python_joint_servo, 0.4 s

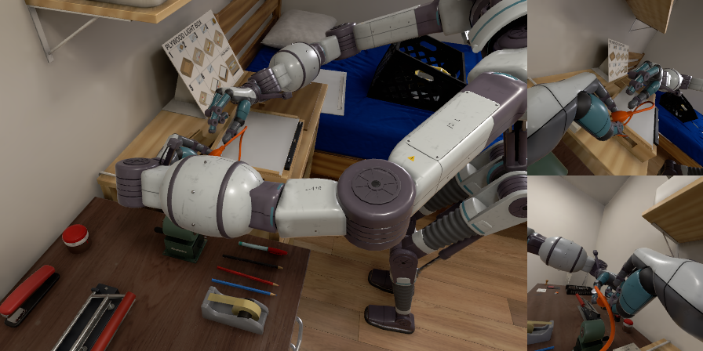R joints 84 18 -80 90 10 3 72, 696 325 220, 6 84 -54, 43 47 77, 21, tips 21 29 153, 23 87 154, 9 54 93. L joints 83 58 -66 63 144 -84 -27, 702 384 180, -57 -64 -51, -75 67 0, 10, tips 21 -35 153, 24 -75 155, 9 -56 78. Torso joints 477. Base. Camera 379 1039 764, 20 -72 -66, -95 -30 4
right.servo_j([1.471, 0.313, -1.403, 1.575, 0.179, 0.048, 1.249])
right.gripper.move(0.021)
right.move_thumb(0.021, 0.029, 0.153)
right.move_index(0.023, 0.087, 0.154)
right.move_middle(0.009, 0.054, 0.093)
left.servo_j([1.451, 1.009, -1.152, 1.103, 2.505, -1.466, -0.472])
left.gripper.move(0.010)
left.move_thumb(0.021, -0.035, 0.153)
left.move_index(0.024, -0.075, 0.155)
left.move_middle(0.009, -0.056, 0.078)
torso.move(0.477)
base.move(0.000, 0.000, 0.000)

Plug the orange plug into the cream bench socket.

right.servo_j([1.449, 0.279, -1.396, 1.553, 0.169, 0.042, 1.233])
right.gripper.move(0.022)
left.servo_j([1.451, 1.009, -1.152, 1.102, 2.504, -1.467, -0.472])
left.gripper.move(0.000)
left.move_thumb(0.025, -0.058, 0.146)
left.move_index(0.027, -0.052, 0.146)
left.move_middle(0.009, -0.055, 0.079)
